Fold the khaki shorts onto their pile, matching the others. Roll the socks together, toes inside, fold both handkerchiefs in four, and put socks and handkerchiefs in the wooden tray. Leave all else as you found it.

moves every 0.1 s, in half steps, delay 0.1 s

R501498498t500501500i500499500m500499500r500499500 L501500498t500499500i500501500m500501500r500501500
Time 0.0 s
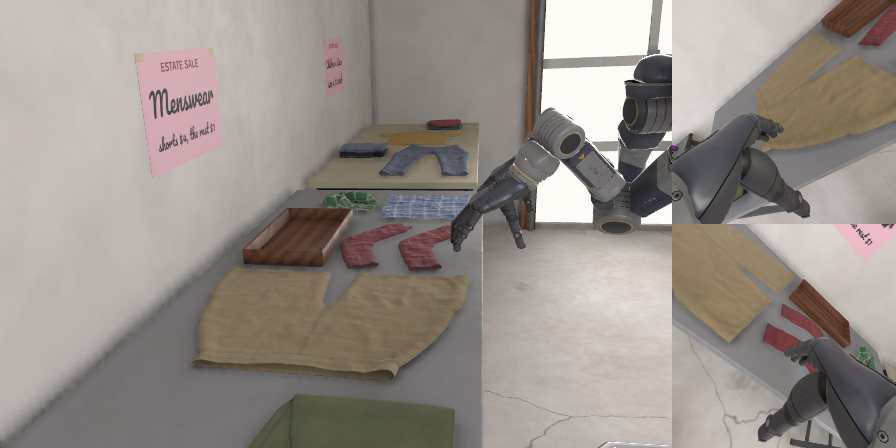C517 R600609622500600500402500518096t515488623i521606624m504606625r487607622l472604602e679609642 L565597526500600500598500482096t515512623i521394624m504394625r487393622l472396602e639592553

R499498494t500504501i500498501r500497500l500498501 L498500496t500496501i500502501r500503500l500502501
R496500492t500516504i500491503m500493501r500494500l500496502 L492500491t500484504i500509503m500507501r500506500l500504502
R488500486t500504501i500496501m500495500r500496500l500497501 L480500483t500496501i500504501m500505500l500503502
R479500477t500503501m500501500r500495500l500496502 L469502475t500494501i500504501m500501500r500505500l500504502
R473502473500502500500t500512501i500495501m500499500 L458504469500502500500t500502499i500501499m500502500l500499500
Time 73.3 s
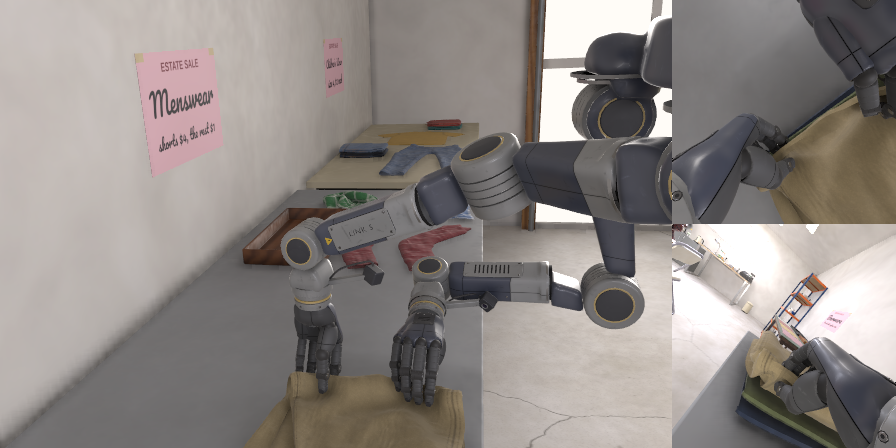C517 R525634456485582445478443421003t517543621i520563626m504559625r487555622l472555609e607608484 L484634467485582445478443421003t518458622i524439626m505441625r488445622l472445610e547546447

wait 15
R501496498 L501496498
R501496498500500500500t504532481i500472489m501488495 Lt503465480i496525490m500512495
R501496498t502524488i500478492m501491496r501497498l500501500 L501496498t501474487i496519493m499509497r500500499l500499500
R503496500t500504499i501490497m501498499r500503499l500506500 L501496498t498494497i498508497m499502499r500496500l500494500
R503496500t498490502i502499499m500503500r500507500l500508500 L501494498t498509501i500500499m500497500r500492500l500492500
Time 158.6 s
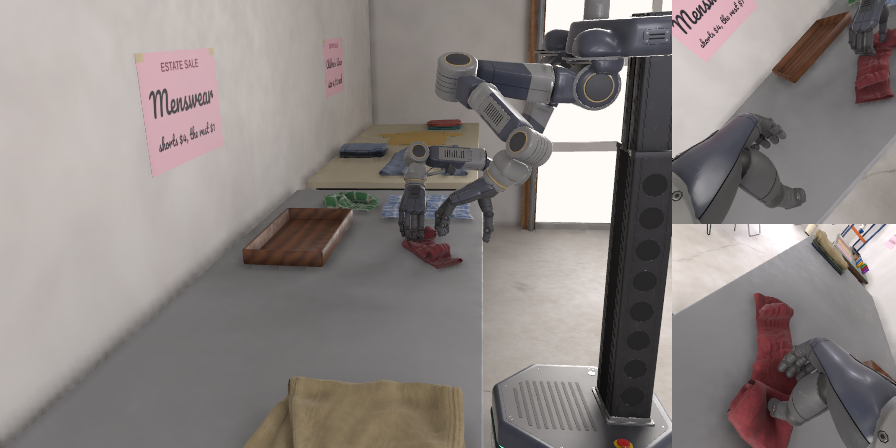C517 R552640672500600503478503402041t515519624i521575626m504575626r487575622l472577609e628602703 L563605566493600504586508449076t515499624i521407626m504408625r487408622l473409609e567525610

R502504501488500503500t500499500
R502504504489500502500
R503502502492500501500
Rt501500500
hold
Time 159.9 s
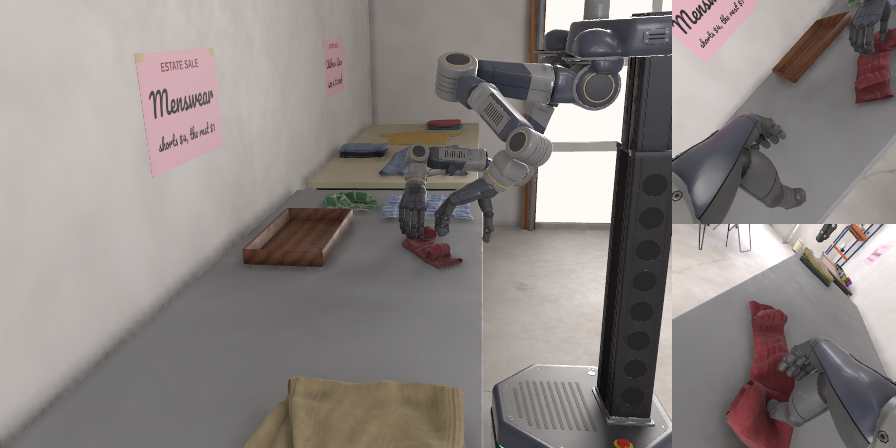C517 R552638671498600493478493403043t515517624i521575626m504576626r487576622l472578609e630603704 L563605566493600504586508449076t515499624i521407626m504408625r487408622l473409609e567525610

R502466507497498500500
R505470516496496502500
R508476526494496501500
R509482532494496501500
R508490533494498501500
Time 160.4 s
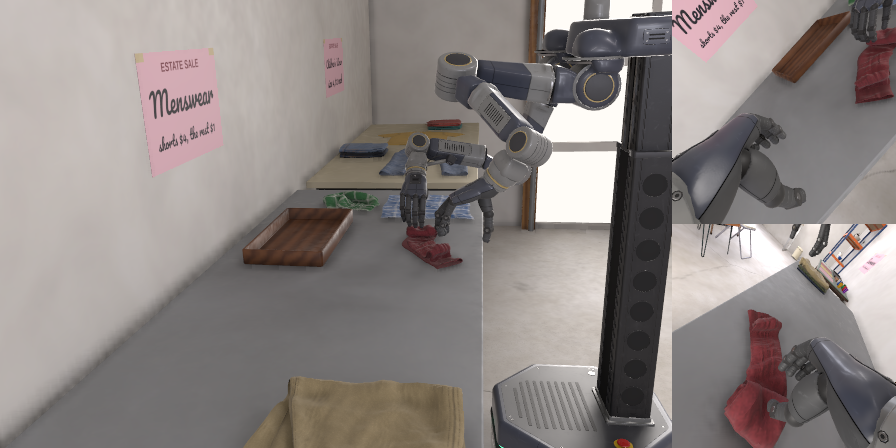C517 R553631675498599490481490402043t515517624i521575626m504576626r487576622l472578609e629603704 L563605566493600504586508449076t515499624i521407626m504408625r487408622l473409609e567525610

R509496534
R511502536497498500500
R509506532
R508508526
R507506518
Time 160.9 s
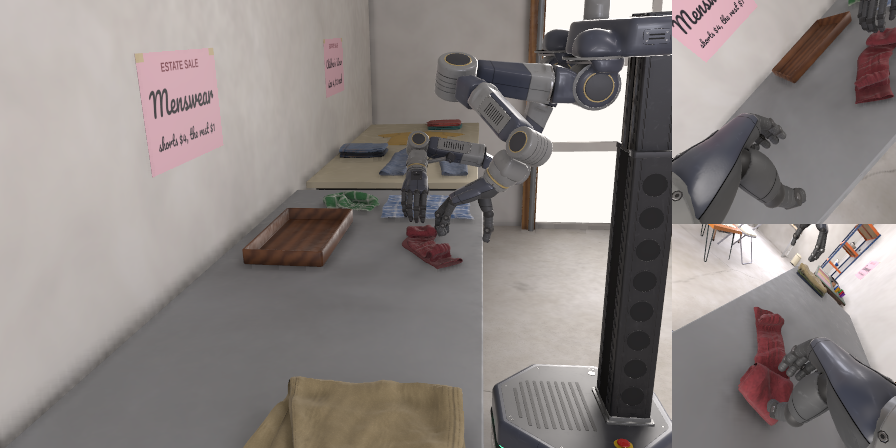C517 R555631684497599487482487403043t515517624i521575626m504576626r487576622l472578609e630603707 L563605566493600504586508449076t515499624i521407626m504408625r487408622l473409609e567525610

R504504511
hold
hold
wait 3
R501498498
hold
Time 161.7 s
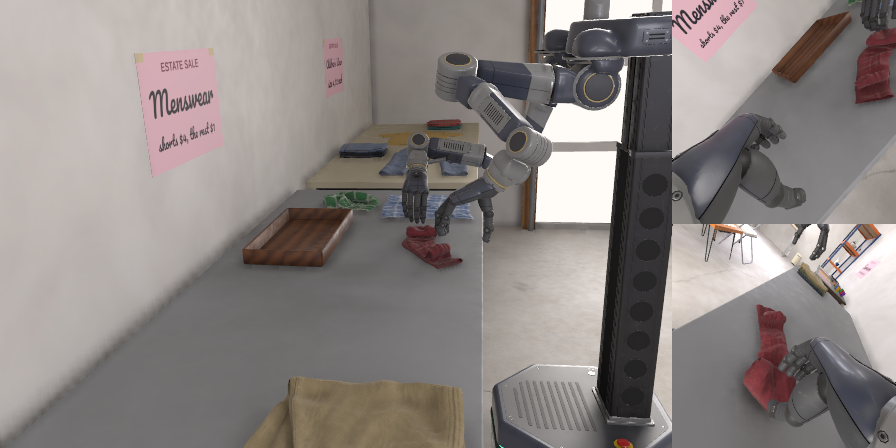C517 R556632686497599487482487403043t515517624i521575626m504576626r487576622l472578609e631603707 L563605566493600504586508449076t515499624i521407626m504408625r487408622l473409609e567525610

hold
hold
R503506502497510500500
R505512504497520500500
R505512504497520500500
R505512504499516502500
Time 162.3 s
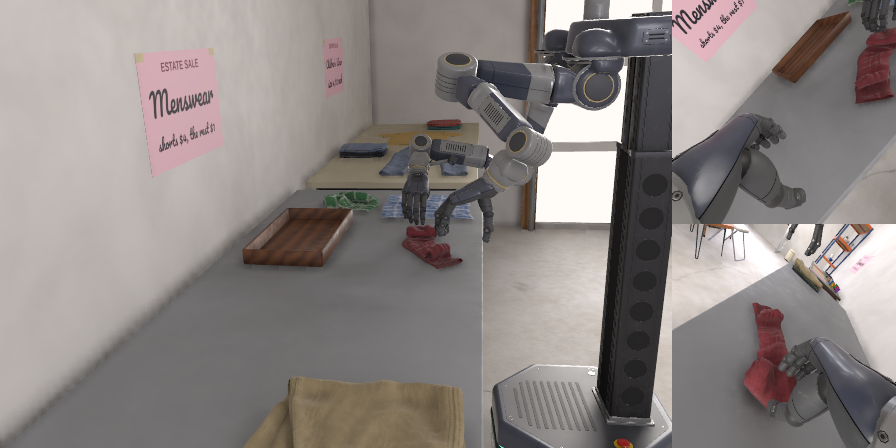C517 R556633686496599486475486404043t515517624i521575626m504576626r487576622l472578609e634604707 L563605566493600504586508449076t515499624i521407626m504408625r487408622l473409609e567525610

R503514502499512502500
R502516501500508500500
R502516501500504500500
R503518500
R503518500
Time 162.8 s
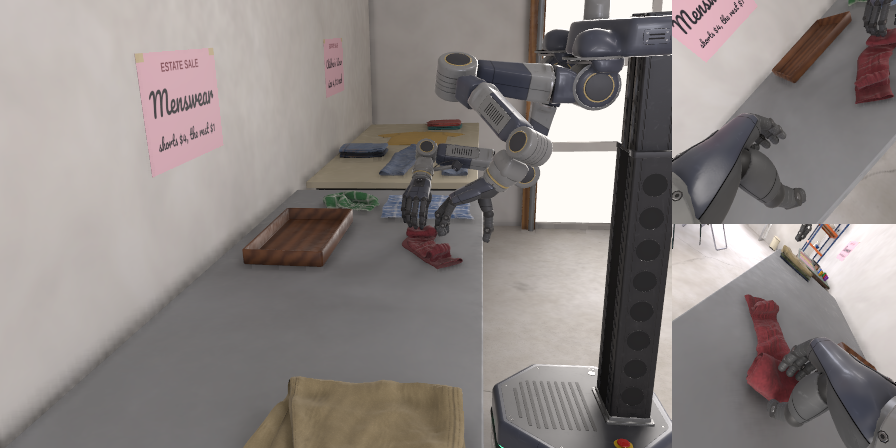C517 R556638687495599486465485408043t515517624i521575626m504576626r487576622l472578609e638605706 L563605566493600504586508449076t515499624i521407626m504408625r487408622l473409609e567525610

R503518500
R502518501
R502518501i500499500m500499500r500498500l500498500
R502512501499500502500t500505500i500497500m500498500r500493500l500494500
R501506498497500500500t500503500m500497500r500497500l500497500
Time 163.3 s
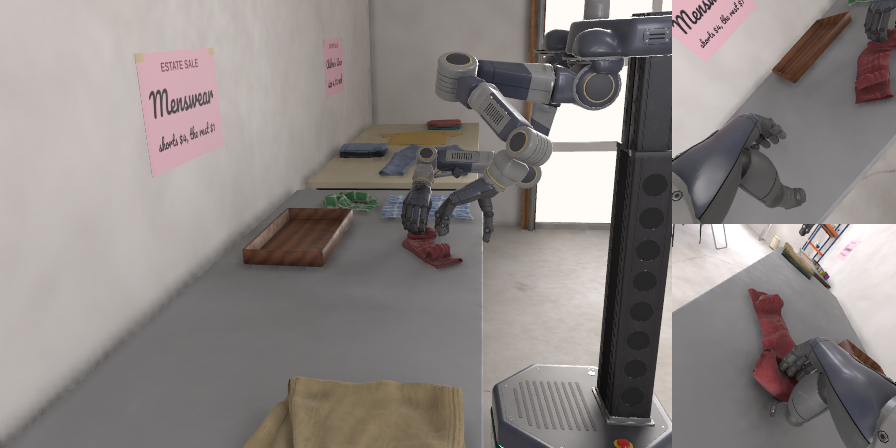C517 R556643686494599486465484408043t515517624i521576626m504576625r487576622l472578609e639606706 L563605566493600504586508449076t515499624i521407626m504408625r487408622l473409609e567525610

R501504498497500500500t500503500m500499500r500495500l500496500
R501504498t500507499i500495499m500497499r500496500l500496500
R501504498497500500500t500501500i500498500m500499500
Rt500504499i500496499m500498500
R501502498t500499500i499500500m500501500
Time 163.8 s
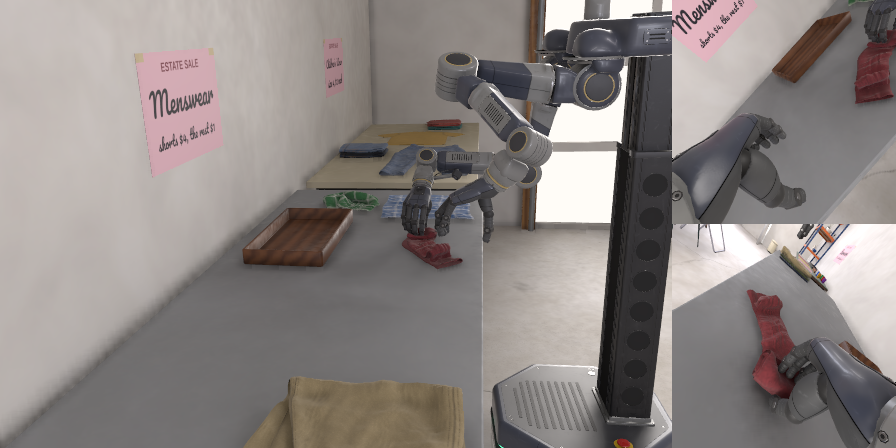C517 R556643686493598482466481408033t516524624i521572625m504572625r487568622l472570609e639606705 L563605566493600504586508449076t515499624i521407626m504408625r487408622l473409609e567525610

R502502497499500502500t500504500i499498500m500500501
R502502497497500500500t500508499i500496500m500499500
R501502498t500512498i500494499m500498500l500499500
R500502497497500500500t501510498i500494499m500497500r500498500l500498500
Rt501507498i500494499m500497500r500497500l500497500
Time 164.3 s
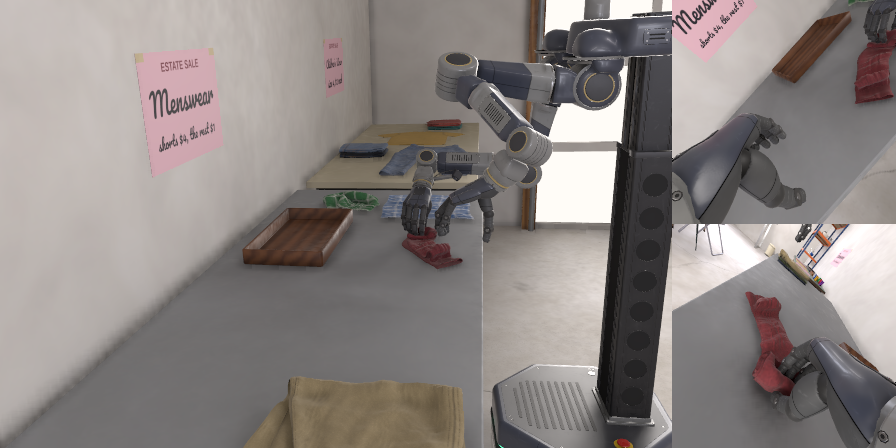C517 R556643685493598480466479408024t515531623i521569625m504571624r487568622l472570609e639606705 L563605566493600504586508449076t515499624i521407626m504408625r487408622l473409609e567525610

R502502497t500505499i500495499m500497500r500497500l500497500
R502502497499500502500t500504499i500495499m500497500r500497500l500497500
R501502498497500500500
R501502498t501504499i500495499m500498500r500498500l500498500
R501502498499500502500
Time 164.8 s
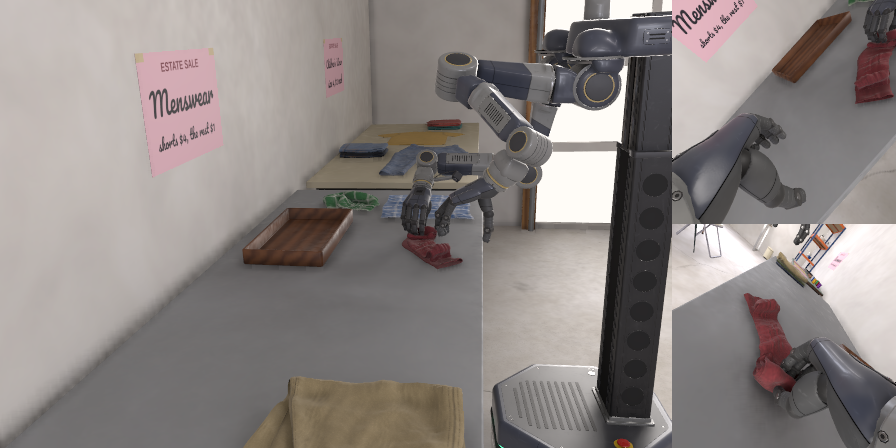C517 R555643684492597478466477409014t516537622i521565624m504566624r487563622l472565609e639606705 L563605566493600504586508449076t515499624i521407626m504408625r487408622l473409609e567525610

R501502496499500502500
R502502497497500500500t500504499i499496500m500498500r500499500l500499500
R502500497
R501500498i500496499r500498500l500499500
R501502496t501505499i500495499l500498500
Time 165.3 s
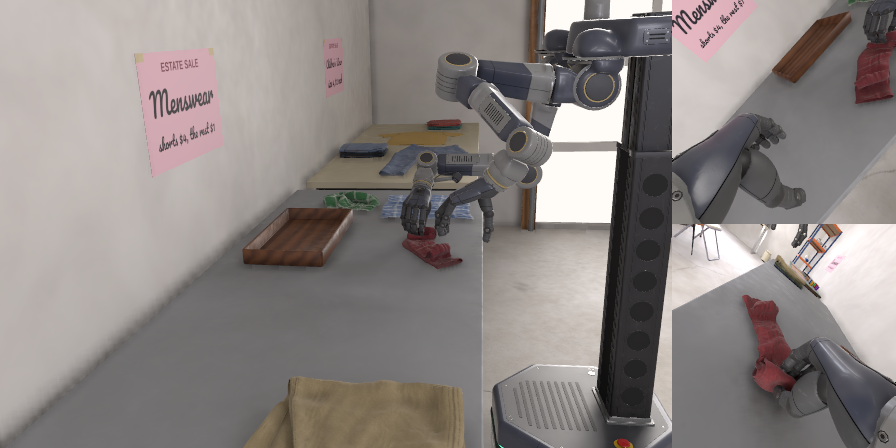C517 R555643683491597476466475409011t515537622i521563625m504564624r487562622l472564609e639606705 L563605566493600504586508449076t515499624i521407626m504408625r487408622l473409609e567525610

R501502496497500500500m500499500
R501500496m500499500
Rt501506499m500498500r500498500l500499500
R501500496499500502500i500495499
Rl500499500
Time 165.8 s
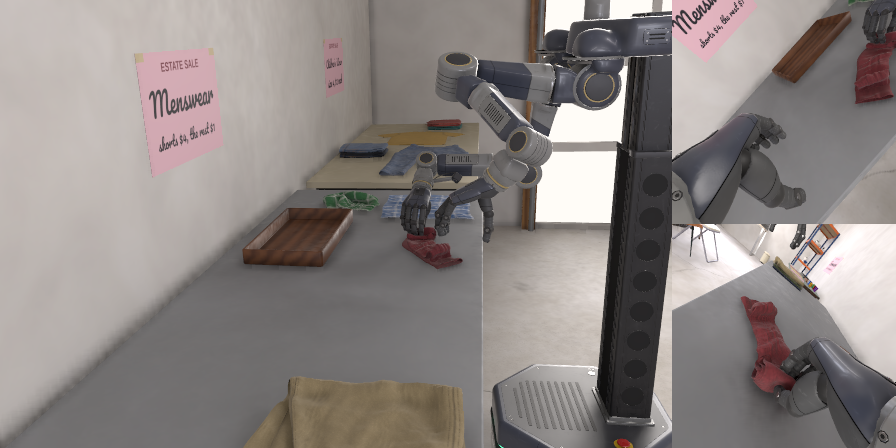C517 R555643682491596475466473410009t515538622i521562625m504563624r487560622l472562609e639606705 L563605566493600504586508449076t515499624i521407626m504408625r487408622l473409609e567525610

Rt501506498i500494499m500498500r500498500l500498500
Rt501507498m500497500
hold
R503502500i499494498r501498500l500499500
Rt501508498i499493498m500497499l500499500
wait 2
R501494498508496496500m501497499r500499499l500499500
R501488498515494493500t501509497
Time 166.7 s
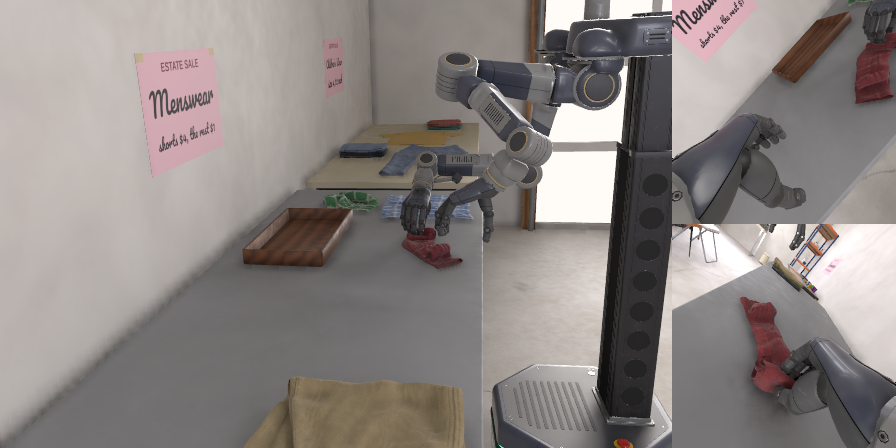C517 R554643682490596474466472410008t515538623i521561625m503561625r488557622l472559609e640606705 L563605566493600504586508449076t515499624i521407626m504408625r487408622l473409609e567525610

R501486496516494495500i500493498
R500484493516494495500m500497499r500499500
R499484494518492493500
R501484496519492494500
R502486494519492494500
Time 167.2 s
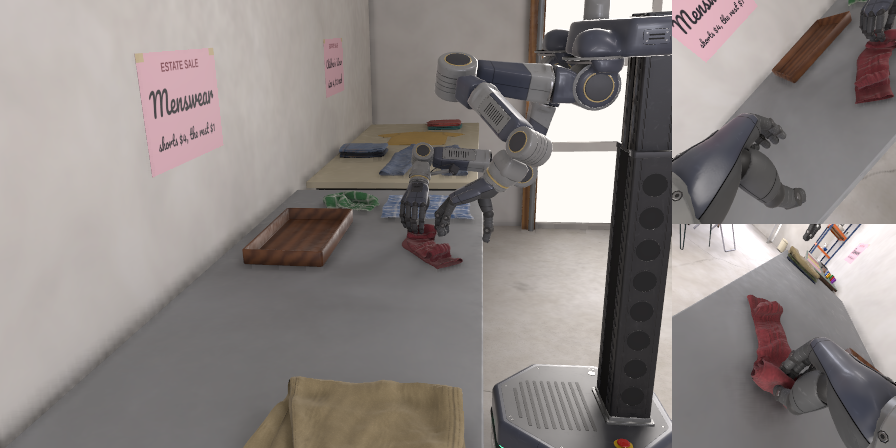C517 R554639681497599489471489405007t515538623i521560625m504560625r488556622l472558609e635604705 L563605566493600504586508449076t515499624i521407626m504408625r487408622l473409609e567525610

R500486493518492496500
R499488494520494497500i500493498l500499500
R500488493521494495500e476494489
R502488491521492495500r500499500
R500486490521492495500m500497499
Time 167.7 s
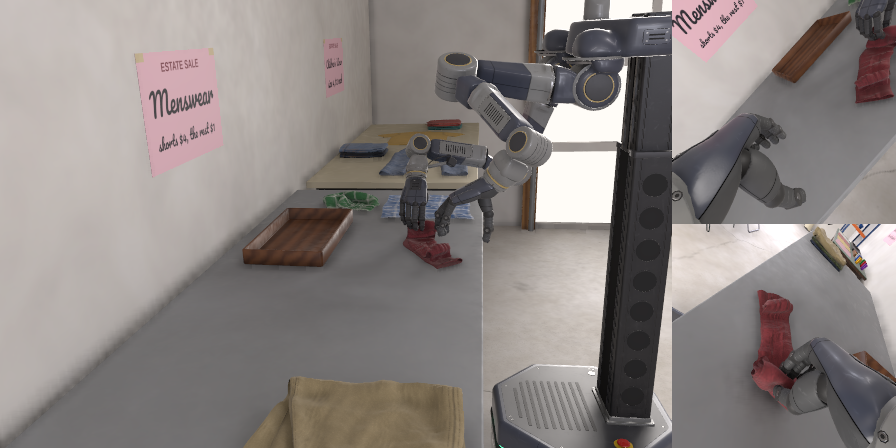C517 R554636680502600508477509403007t516538623i521560625m504560625r488556622l472557609e629603704 L563605566493600504586508449076t515499624i521407626m504408625r487408622l473409609e567525610

R500488490521492495500
R502490487522490497500
R501490486522490497500
R501490486522492497500
R501492486524492498500
